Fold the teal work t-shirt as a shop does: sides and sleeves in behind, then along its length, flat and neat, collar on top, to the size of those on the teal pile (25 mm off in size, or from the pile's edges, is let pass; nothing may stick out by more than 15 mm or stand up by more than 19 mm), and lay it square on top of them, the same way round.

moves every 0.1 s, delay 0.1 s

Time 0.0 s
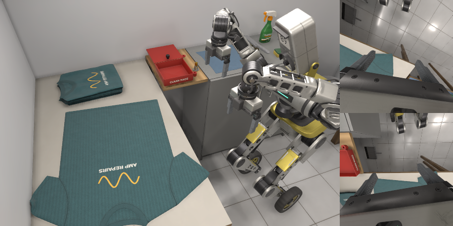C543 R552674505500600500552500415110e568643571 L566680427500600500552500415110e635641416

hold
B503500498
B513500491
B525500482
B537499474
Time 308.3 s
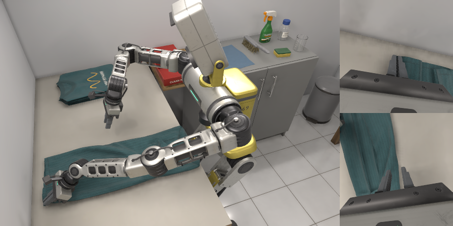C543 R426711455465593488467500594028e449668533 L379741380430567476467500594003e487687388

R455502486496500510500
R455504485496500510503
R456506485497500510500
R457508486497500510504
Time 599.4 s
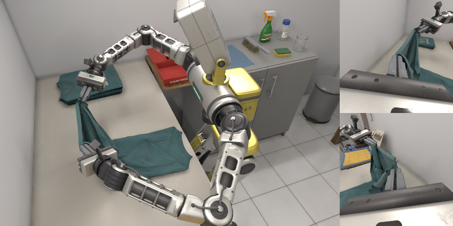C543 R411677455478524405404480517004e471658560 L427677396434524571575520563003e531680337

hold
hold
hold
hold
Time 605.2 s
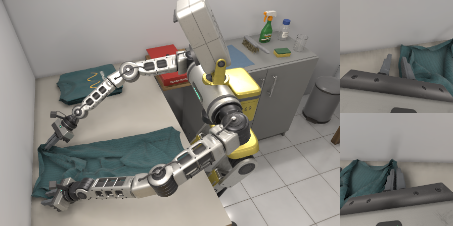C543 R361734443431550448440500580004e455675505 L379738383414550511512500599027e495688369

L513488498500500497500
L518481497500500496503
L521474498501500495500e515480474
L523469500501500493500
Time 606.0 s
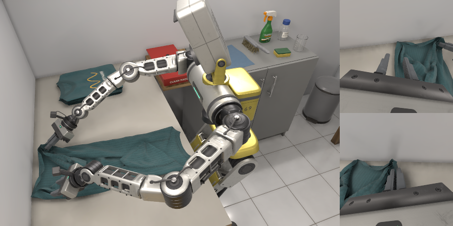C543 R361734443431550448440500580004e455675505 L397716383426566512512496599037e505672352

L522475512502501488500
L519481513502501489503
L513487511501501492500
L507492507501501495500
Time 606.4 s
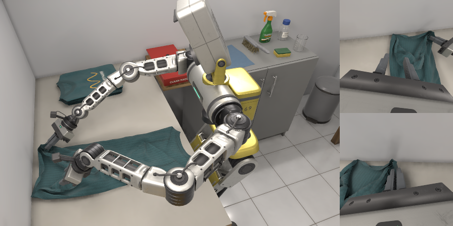C543 R361734443431550448440500580004e455675505 L405707388437576514512492599040e506666351

L503497504501501497500
L501500501
hold
hold
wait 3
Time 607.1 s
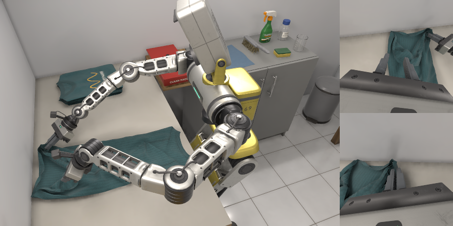C543 R361734443431550448440500580004e455675505 L406707389439578515512491599040e506665351

hold
L498504501499498500500
L495508502499495501496
L490514504498491501500
L485520505497487501496
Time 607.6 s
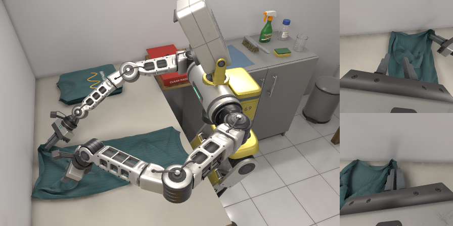C543 R361734443431550448440500580004e455675505 L404710390437577509505492600036e503666354

L482526506496485502500
L481531506496484502497e480509525
L483536505496485502500e479513528
L486538504496488502500e482518527
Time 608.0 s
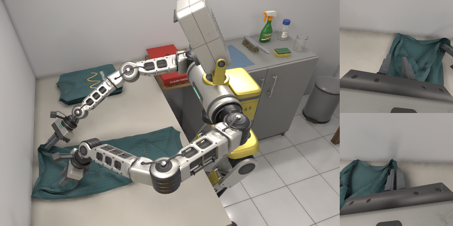C543 R361734443431550448440500580004e455675505 L396724392436576489482498598029e494670365

L491539503498492502500e489520520
L496536501499496501500
L499526500
L500515501
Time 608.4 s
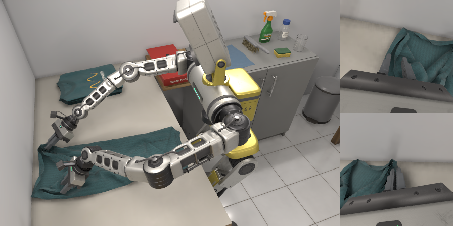C543 R361734443431550448440500580004e455675505 L393739393436575483474500597029e491678372

L500507500
hold
L500500500500499500500
hold
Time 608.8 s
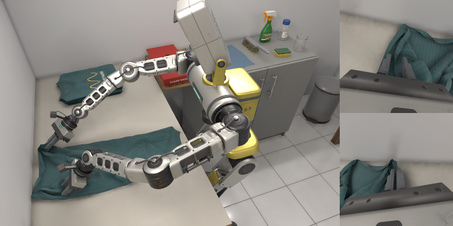C543 R361734443431550448440500580004e455675505 L393740393436574482474500596029e491679372

hold
L500501500500500500494
L500502500500500500490
L500502499500500500492
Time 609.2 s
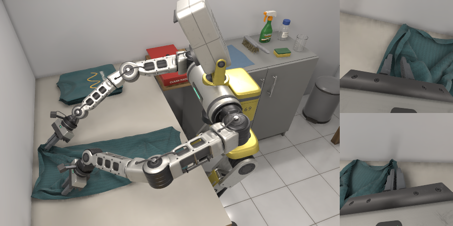C543 R361734443431550448440500580004e455675505 L393741393436574482473500596019e491680372

L500501499500500500490
L501500498
L501500498500500500495
hold
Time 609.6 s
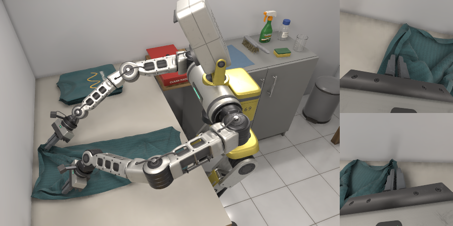C543 R361734443431550448440500580004e455675505 L394741393436574482473500596002e491680372

L500500499
hold
L500498499
L500489496499501502500
L499480492499502504500
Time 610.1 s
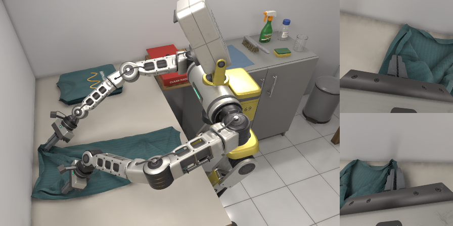C543 R361734443431550448440500580004e455675505 L394739392435574482474500597002e492679370

L498476488499502506500
L497478487498502507500
L498488492498502505500
L499496498
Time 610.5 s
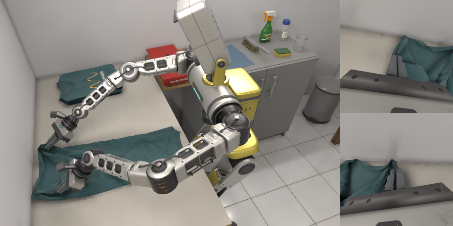C543 R361734443431550448440500580004e455675505 L393731387428567483477500597002e495676365

hold
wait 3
R500499500 L499498498500500501500
R500498500 L499495497500500502500
R500497500500501500500 L498490494499500503500
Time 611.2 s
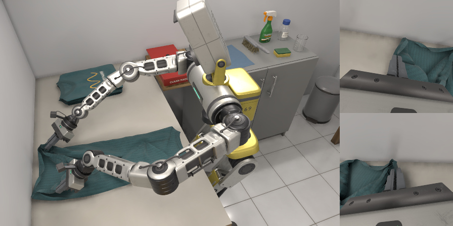C543 R361734443431550448440500580004e455675505 L392729386427566483477500597002e495676364

R500495499 L497486490499500505500
R500493498500502500500 L498485485499500506500
R500492497 L499486481499501506500
R501492497500502500500 L499489479499501506500
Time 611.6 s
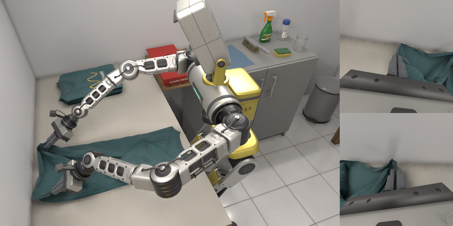C543 R361731442430550449441500581004e454671504 L391723380422559482478500597002e498674360

R501492497500502501500 L499492478498501506500e511497488
R501493496499502501500 L500495477498501505500
R500494495499502501500 L501496476499501504500
R500495495499502501500 L502499479500501504500
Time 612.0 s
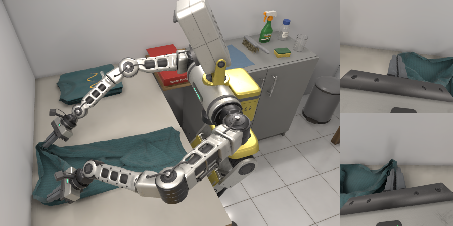C543 R361728440428548451444500583004e455668502 L391720370417553482479500598002e502674355

R501496495499502501500 L501500483500501503500
L501500488499501502500
R500499498500501501500 L500499492
hold
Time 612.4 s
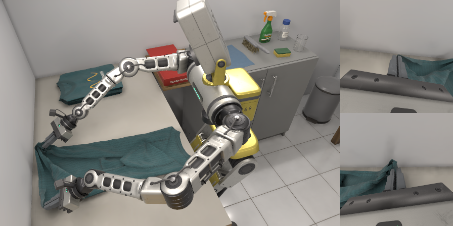C543 R361726439426547452445500584004e455666501 L392720364415550483480500598002e505675353

L500500499
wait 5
R500500501
hold
R500500500
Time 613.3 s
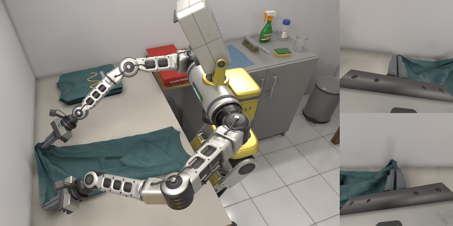C543 R361726439426547452445500584004e455666501 L392720364415550483480500598002e505675353

hold
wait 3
R499503498
R498507496500500499500
R498513495
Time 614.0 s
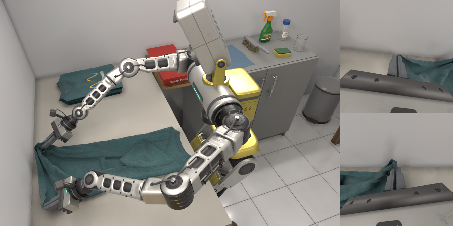C543 R361727438426547452445500584004e455668499 L392720364415550483480500598002e505675353

R497517494501500499500
R498519494
R498518494501501499500
R499515496
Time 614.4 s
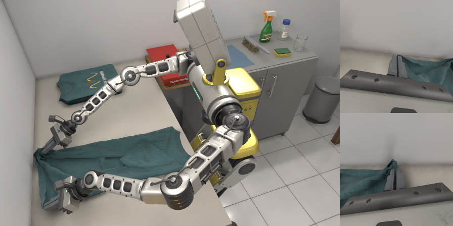C543 R360735436427549452445500584004e457678493 L392720364415550483480500598002e505675353

R500510498500500499510
R501506500500500499509
R501503500
hold
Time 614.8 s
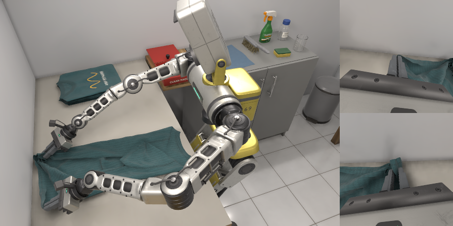C543 R360739435428550453445500584013e459682491 L392720364415550483480500598002e505675353

R500499500500500500511
R500498500
R499497500
R499494500
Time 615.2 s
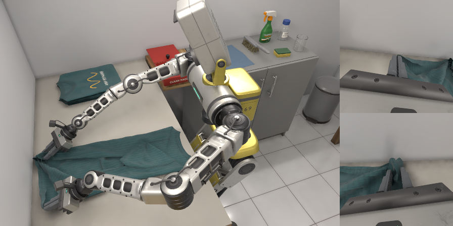C543 R360738435427550453445500584024e458681491 L392720364415550483480500598002e505675353

R501492500
R502489501
R502487501501499499500
R503485499501499499503
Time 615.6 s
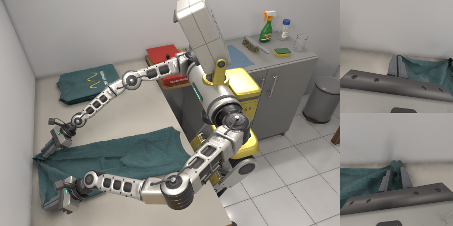C543 R360734435428550452445500584024e457675494 L392720364415550483480500598002e505675353

R504485499501499499504
R507484499502499498500
R510482498502499497500
R511481498503499497500e499476509 Le500500499
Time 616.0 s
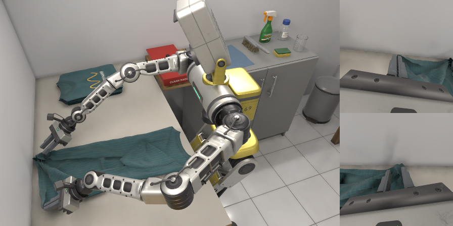C543 R363727435430552451442501582028e456664496 L392720364415550483480500598002e505673353

R515482497504498496504e499479516
R522475496505497494500e499474525
R531460493507494493503e499466529
R537462491508492492500e500472527
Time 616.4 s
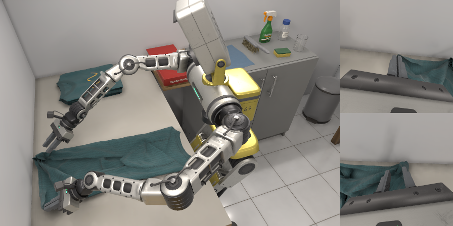C543 R370720433437560451439501579035e455655504 L392721364415550483480500598002e505675352

R535480490508492492500e500486517
R531493490507493492500
R525496492505495494500
R516498494504497496500
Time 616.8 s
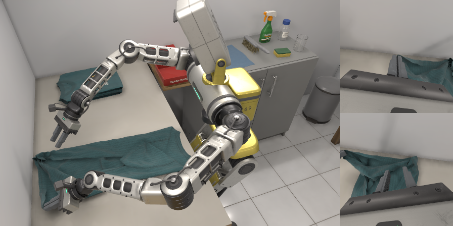C543 R384712429449571452431500572035e456649508 L392720364415550483480500598002e505675353

R509501497502498497503
R503501499
hold
hold
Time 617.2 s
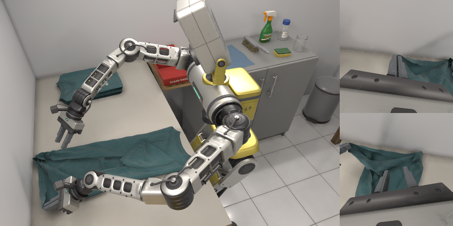C543 R388711428453574452429500571038e456649508 L392720364415550483480500598002e505675353

hold
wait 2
R500501498499501500500
R499503496498503501503
R499506493497507501500e501501492
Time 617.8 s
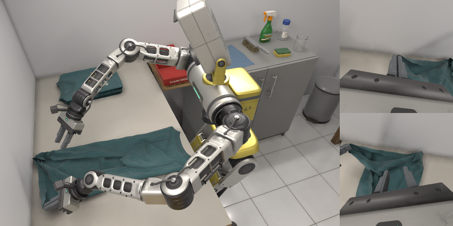C543 R387712427452573452431501572041e456649507 L392720364415550483480500598002e505675353

R498508490495510501504e501502488
R497511487493513502500e502503482
R496514485492516502504e502508478
R496517484492517501500e502514477
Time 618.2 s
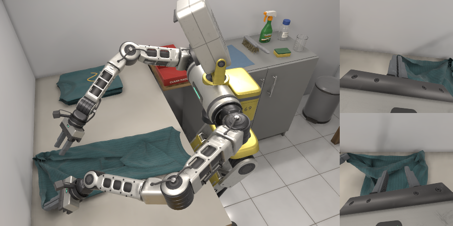C543 R386717421441568456445507584049e457651500 L392720364415550483480500598002e505675353

R496520484493517501504e502522478
R496526485493516501500e500535479
R496531486494516501500e503541479
R496532491496512501500
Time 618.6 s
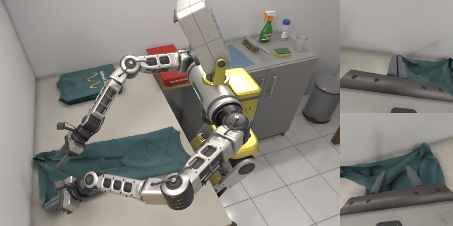C543 R384728415430563465467515593053e458665490 L392720364415550483480500598002e505675353

R498530494497507501500
R499523497499504501500
R500514499
hold
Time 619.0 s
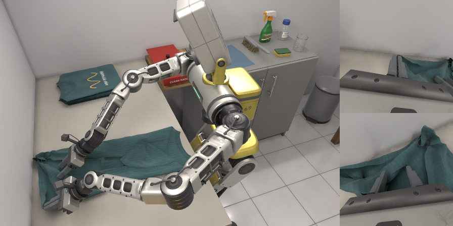C543 R384738413427561469474517595053e460674485 L392720364415550483480500598002e505675353

R500502500
hold
hold
hold
R500500499500500500490
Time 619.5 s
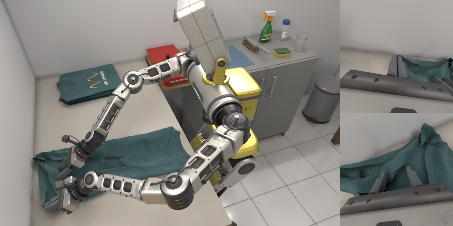C543 R384739413427561469474517595053e460675484 L392720364415550483480500598002e505675353

R500501497500500500490
R500502495500500500489
R500502495500500500479
R501502495
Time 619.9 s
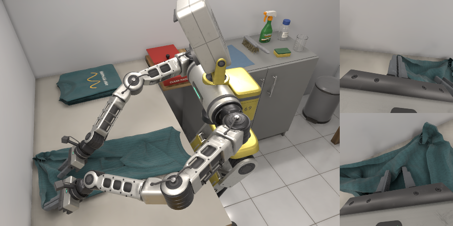C543 R384739412427561469474517595022e461676482 L392720364415550483480500598002e505675353

R502501495500500500490
R501500495
R501499496500500500494
R501499496499500500494
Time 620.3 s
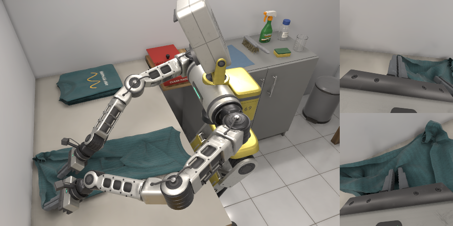C543 R384740409427561469474517595003e462677480 L392720364415550483480500598002e505675353

R501499496499500500495
R501500497
R500498498
R496491500501499501500
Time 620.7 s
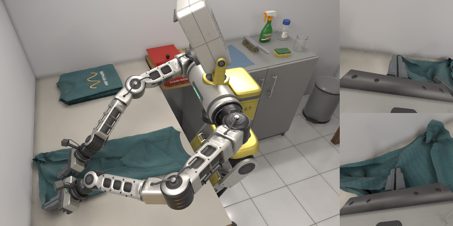C543 R385739408427561469474518595002e463678479 L392720364415550483480500598002e505675353

R491484501502498503500
R487483504503497506500
R485486505503496508500e497500505
R490492503502497506500
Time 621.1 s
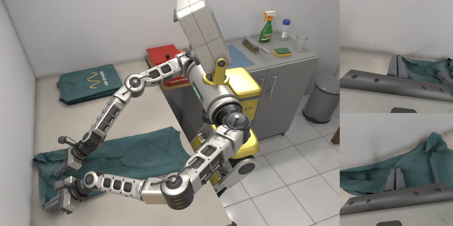C543 R380733409425558468470513594002e462676481 L392720364415550483480500598002e505675353

hold
hold
R500500500
hold
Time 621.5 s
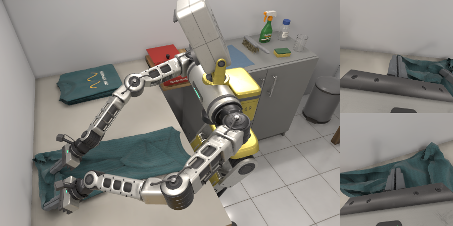C543 R379732409423555467468510594002e462676481 L392720364415550483480500598002e505675353

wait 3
R498499500500499501500 L499501499
R495497501500497503500 L498502499
R491495502501495505500 L497503498
R487493502501494507500 L496504497
R485494503501493508500 L495506496
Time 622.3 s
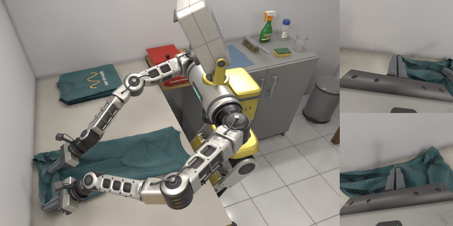C543 R376730410422551464462508592002e461677482 L391721363415550483480500598002e504676353

R484495504500493508500 L495507497500500501500
R484497504500493508500 L495507497
R485498503500493507500 L496506497
R490500502500495505500 L498505498
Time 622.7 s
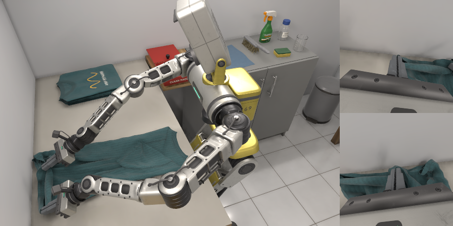C543 R369728412421542456452502588002e462681482 L388724362415549483480500598002e503678355

R494500502500497504500 L499503499500500501500
R497500501 L499501500
hold
hold
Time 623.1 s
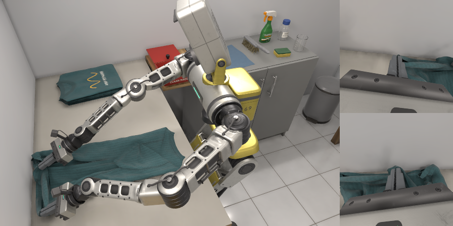C543 R367728412421539452448500586002e463683481 L388725361414548483480500598002e503679356

hold
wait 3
R500501501
R500507503500499500500
R500513504500498500500
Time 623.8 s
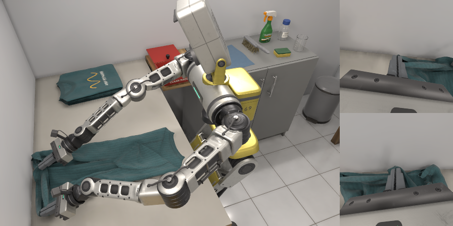C543 R367729412421539452448500586002e463684481 L388725361414548483480500598002e503679356

R500516505500497500500
R500515504500497500510
R500509503e505510497 Le499496500
hold
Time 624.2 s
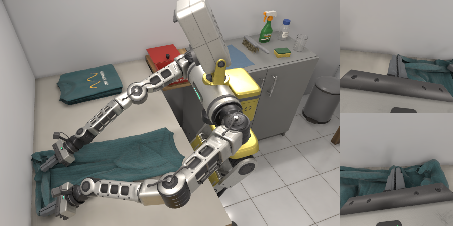C543 R367735414423539449445500584012e465689481 L388726361414548483480500598002e503679356

hold
R500501500
hold
hold
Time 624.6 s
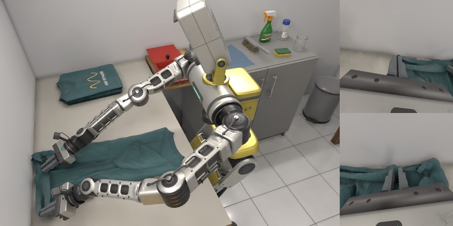C543 R367735415423539449445500584012e466689480 L388725361414548483480500598002e502678356

hold
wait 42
R500500500501500500510
R501500501
R501497501e492495511
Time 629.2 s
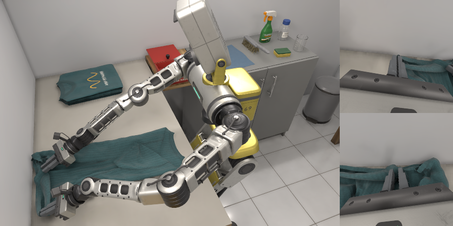C543 R367735415423539450445500584022e466689480 L388725361414548483480500598002e502678356

R501495500
R500493500
R502490500500500499500
R504488502
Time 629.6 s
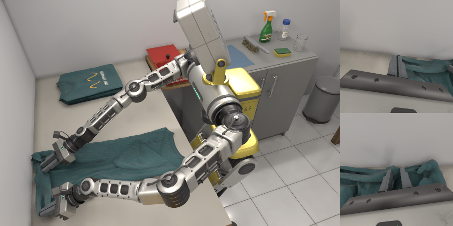C543 R367732415423540450445500584022e462686486 L388725361414548483480500598002e502678356

R507484503501500498500
R511481504502500497505
R516479507503500496500
R522479509504500495504
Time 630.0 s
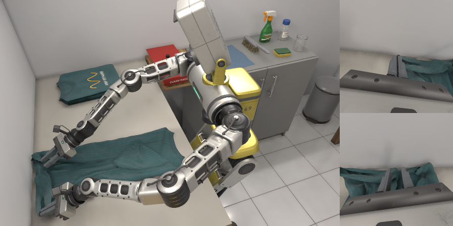C543 R372724417425544451446500584027e456676497 L388725361414548483480500598002e502678356

R528480511505500493500e492464526
R534481513505500491506e496461524
R540482514506500490500e499462522
R544484516507501489506e502465521
